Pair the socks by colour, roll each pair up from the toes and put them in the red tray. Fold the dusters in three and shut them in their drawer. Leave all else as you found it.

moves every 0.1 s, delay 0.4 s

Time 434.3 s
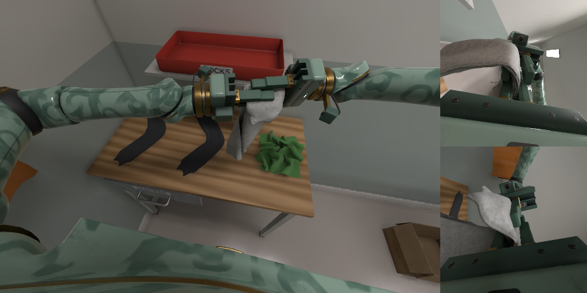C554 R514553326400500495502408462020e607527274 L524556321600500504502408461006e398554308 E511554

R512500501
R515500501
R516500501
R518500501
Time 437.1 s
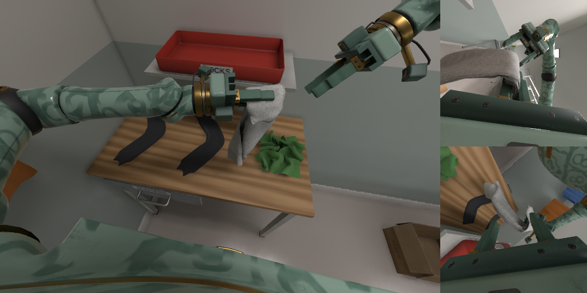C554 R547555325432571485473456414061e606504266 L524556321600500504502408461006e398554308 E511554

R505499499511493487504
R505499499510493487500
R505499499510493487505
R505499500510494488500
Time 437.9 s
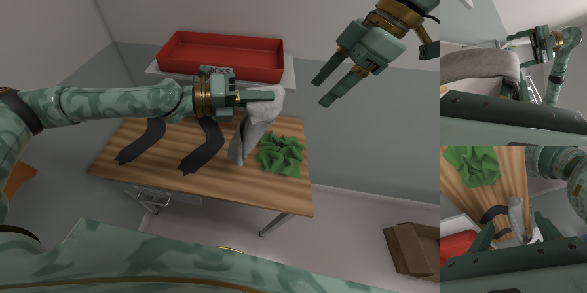C554 R552556324465594500482493402078e603494261 L524556321600500504502408461006e398554308 E511554

R502498498508495490500
R502499498507496491500e498495496
R501499498506496492504e500499498
R501499499506497493500
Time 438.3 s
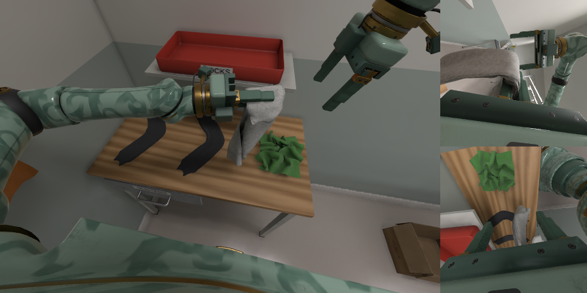C554 R553556324482598512491511401085e602489259 L524556321600500504502408461006e398554308 E511554

R501498500505497494500
R501499499504497496500
R500500499502498497500
R500500499
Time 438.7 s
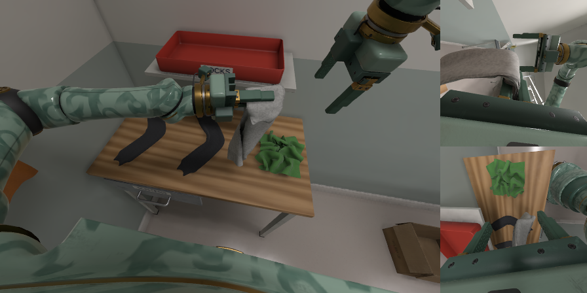C554 R554556324493598521499521402089e601487257 L524556321600500504502408461006e398554308 E511554

hold
hold
R500499499501500500500
hold
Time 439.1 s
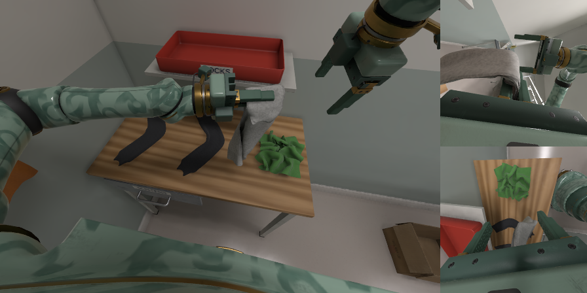C554 R554556324498597525504525403089e600486257 L524556321600500504502408461006e398554308 E511554

hold
hold
hold
L500499499505500500500
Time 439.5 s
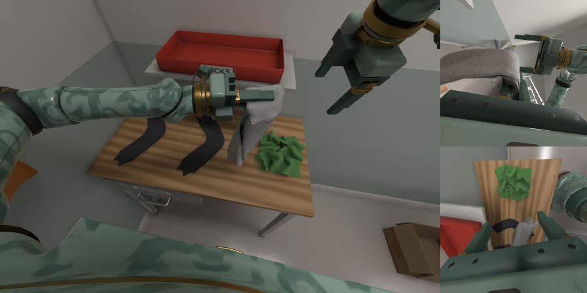C554 R554556324498597526504526404089e600486256 L524556321600500504502408461006e398554308 E511554

L500499499511500501500
L500500499518500501500
L500500500522500501500
L500500500527500502500
L500499499532500502500
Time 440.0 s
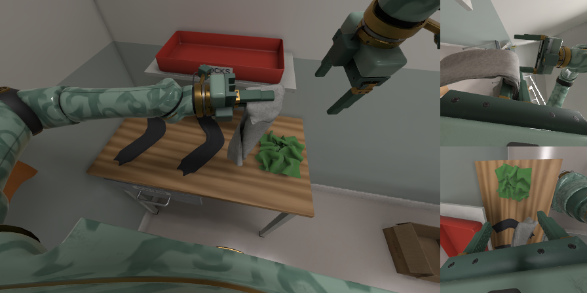C554 R554556324498597526504526404089e600486256 L524556321600500504502411455006e398554308 E511554

L500499499536500502500
L500499499538500502500
L500500500540500502500
L500500499541500502500
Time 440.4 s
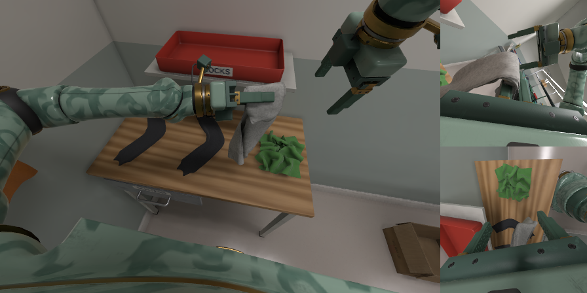C554 R554556324498597526504526404089e600486256 L524556321600500505504435424006e398554308 E511554

L500499499541500502500
L500499499540500503500
L499500500540500503500
L500499500540500502500
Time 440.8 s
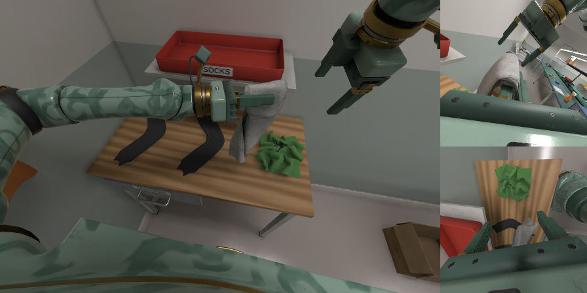C554 R554556324498597526504526404089e600486256 L524556321600500505505487401006e398554308 E511554

L500499499540500502500
L500499499540500502500
L500500499540501502500e500509496
L500500499540500503500e500513498
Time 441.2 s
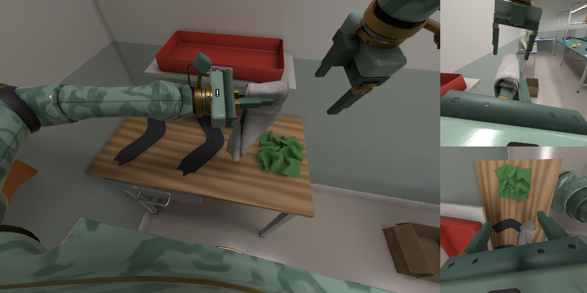C554 R554556324498597526504526404089e600486256 L524556321600500505504545411006e398553308 E511554

R500500500 L500500499541500502500
L500499500543500502500
L500499500543500503500
L500500499541500503500
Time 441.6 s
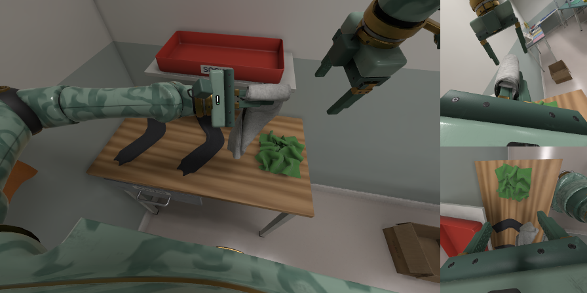C554 R554556324498597526504526404089e600486256 L524556320600500504502586449006e398555307 E511554

L500500499541500502500
L500499499540500502500
L500499499540500502500
L500500499540500502500
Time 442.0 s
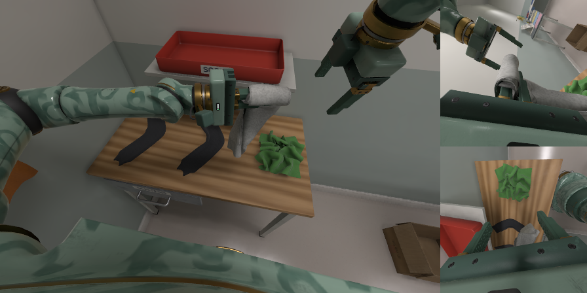C554 R554556324498597526504526404089e600486256 L524556321600500505499600509006e398554308 E511554

L500500500540500502500
L499499500540500503500
L500499499540500503500
L500500499540500502500
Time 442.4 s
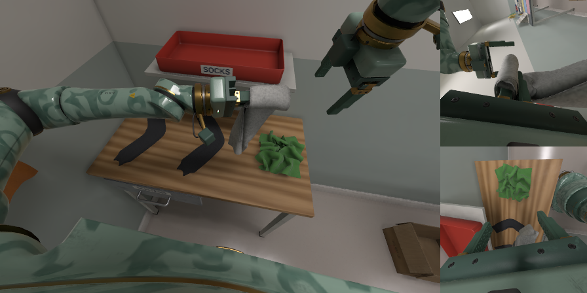C554 R554556324498597526504526404089e600486256 L524556320600500504497577563006e398555308 E511554

L500500499540500502500
L500500500540500502500
L500499500540500502500
L500499499540500502500
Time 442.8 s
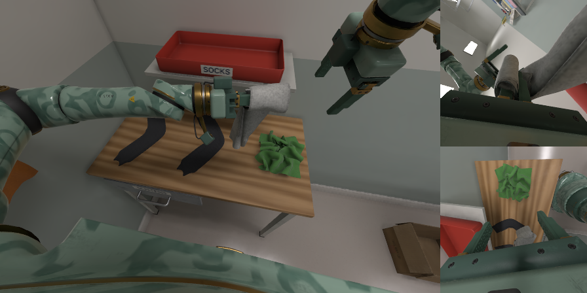C554 R554556324498597526504526404089e600486257 L524556321600500504496528596006e398554308 E511554

L500499499537500502500
L500500500534500502500
L500500500529500502500
L500500499525500501500
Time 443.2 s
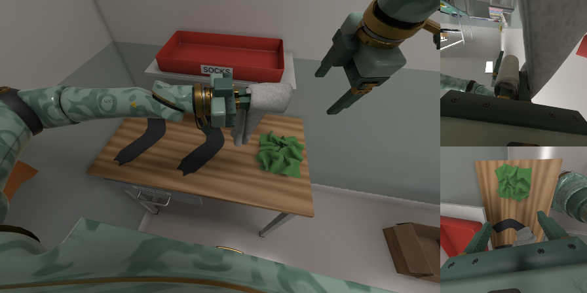C554 R554556324498597526504526404089e600486256 L524556321600500504496470595006e398554308 E511554

L499499499519500501500
L499499499514500501500
L500500500508500500500
L500500500503500500500
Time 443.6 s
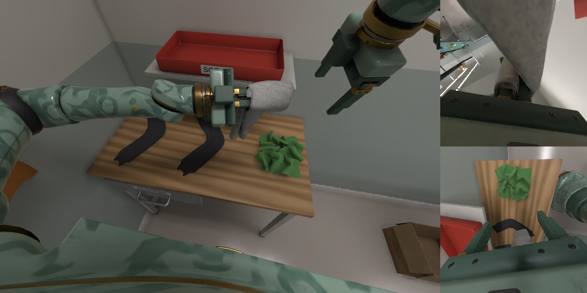C554 R554556324498597526504526404089e600486256 L524556321600500504497432573006e398554308 E511554

hold
hold
hold
hold
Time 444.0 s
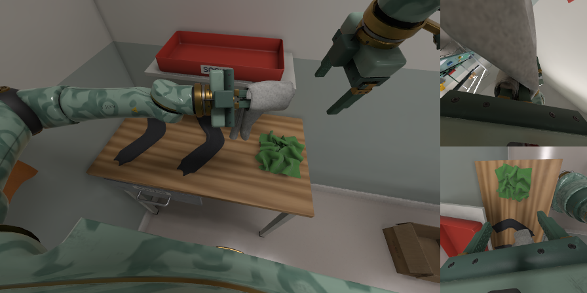C554 R554556324498597526504526404089e600486256 L524556321600500504497423563006e398554308 E511554

hold
hold
hold
hold
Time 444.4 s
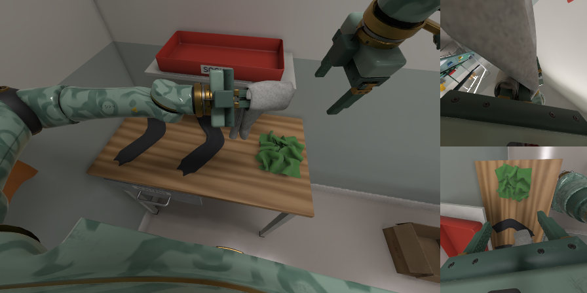C554 R554556324498597526504526404089e600486257 L524556321600500504497423563006e398554308 E511554

hold
hold
hold
hold
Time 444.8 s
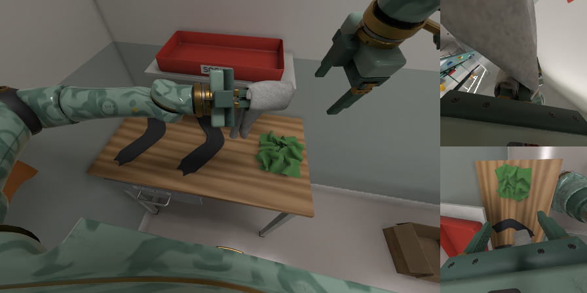C554 R554556324498597526504526404089e600486256 L524556321600500504497423564006e398554308 E511554

hold
hold
hold
hold
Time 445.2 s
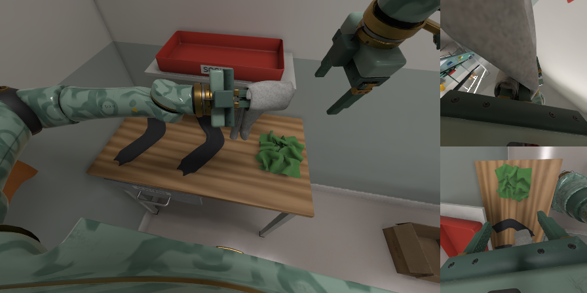C554 R554556324498597526504526404089e600486256 L524556321600500504497423564006e398554308 E511554

hold
hold
L503503498502501502500
L506506496505502504500
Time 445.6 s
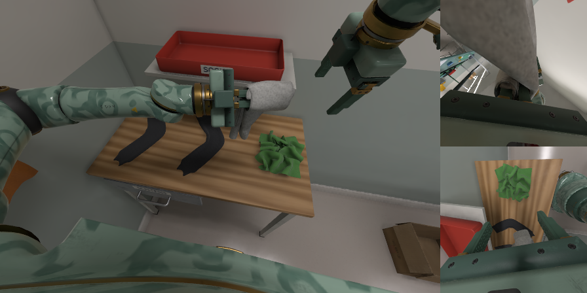C554 R554556324498597526504526404089e600486256 L524556321600500504497423564006e398554308 E511554

L507509495507502505500
L507512495508503507500
L506513496509504508500
L505513497509503508500
L504514498509503508500
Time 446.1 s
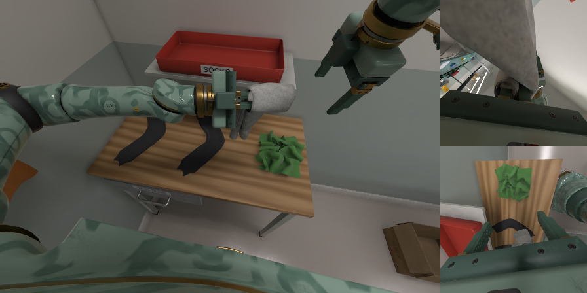C554 R554556324498597526504526404089e600486256 L526558320600503503501420560006e400551310 E511554

L503514499510503508500
L501514501510503508500
L500514502510503509500
L498514504510502509500
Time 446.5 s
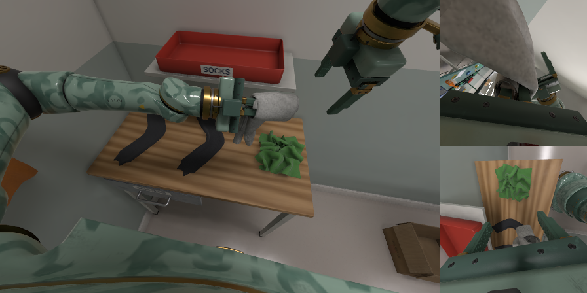C554 R554556324498597526504526404089e600486256 L528563318599513499512414549006e403544313 E511554

L497514505510502509500
L496513506510502509500
L494513508510502509500
L492513510511502509500
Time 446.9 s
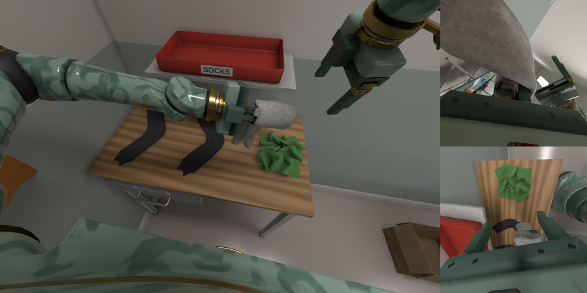C554 R554556324498597526504526404089e600486256 L529569319597525498524410535006e407536315 E511554

L491512511511502509500
L491509511509501509500
L492507509508501507500
L495503506511504504500
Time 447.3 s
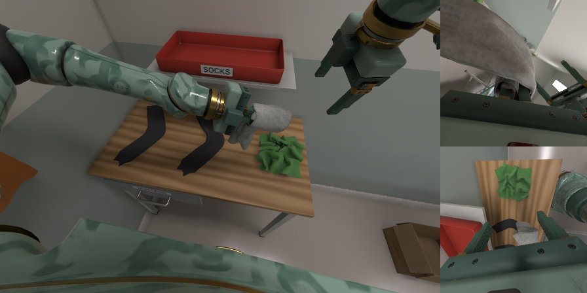C554 R554556324498597526504526404089e600486257 L527575322593537500536409521006e409527315 E511554

L498501502514507502500
L499500500516508501500
L500499499517508501500
L500499499516509501500
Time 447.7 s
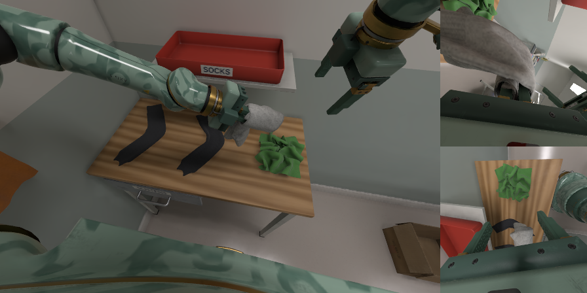C554 R554556324498597526504526404089e600486257 L523579327589546504546411508006e411521315 E511554

L500500499516509501500
L500500500516509501500
L500499500516509501500
L500499499516508501500
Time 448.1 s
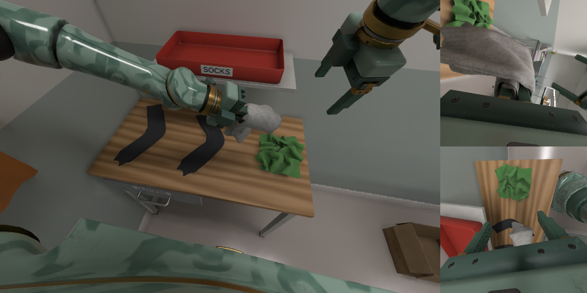C554 R554556324498597526504526404089e600486256 L523579327588547504547414482006e412520315 E511554

L500499499517508501500
L500500499516509501500
L500499500516509501500
L500499500516509500500
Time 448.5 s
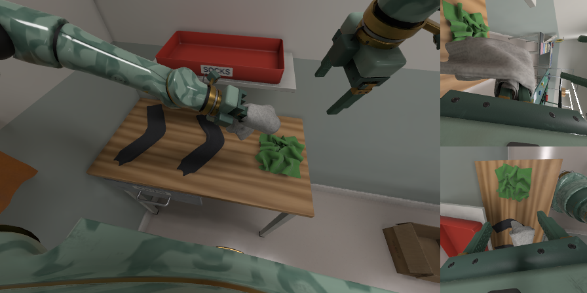C554 R554556324498597526504526404089e600486256 L523579327588547504544421456006e412520315 E511554

L500499499516509500500
L500500499516508501500
L500500500516508501500
L500500500517509501500
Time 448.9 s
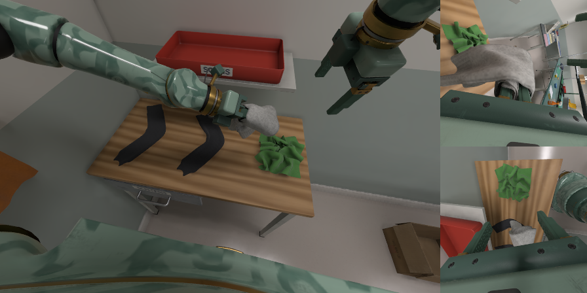C554 R554556324498597526504526404089e600486256 L523579327588547504538435434006e412520315 E511554

L500499500517509501500
L499499499516509501500
L500499499516509501500
L500500499516509501500
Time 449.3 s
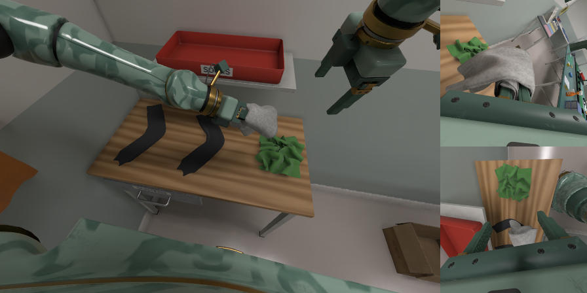C554 R554556324498597526504526404089e600486257 L523579327588547504529453416006e412520315 E511554

L500500500516508501500
L500500500516508501500
L500499499516509501500
L500499499516509500500
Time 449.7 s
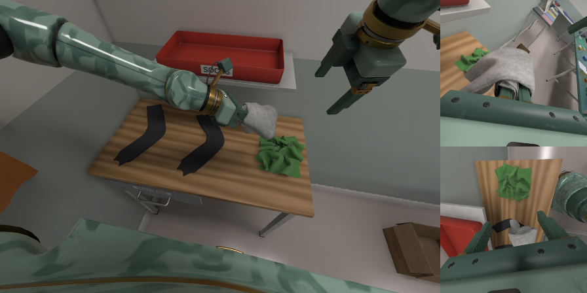C554 R554556324498597526504526404089e600486257 L523579327588547504517476405006e412520315 E511554

L499500500516509500500
L500500500516509501500
L500499500516509501500
L500499499517508501500
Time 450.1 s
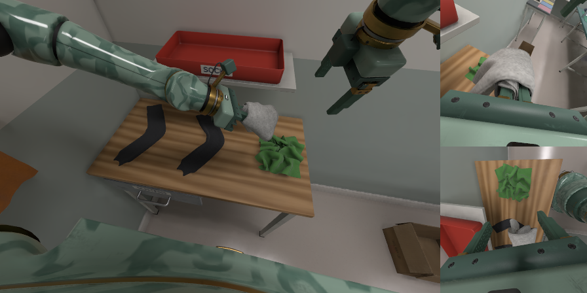C554 R554556324498597526504526404089e600486257 L523579327588547504505499400006e412519315 E511554

L499500499517508501500
L500500499516509501500
L500500500516509501500
L500499500516509501500
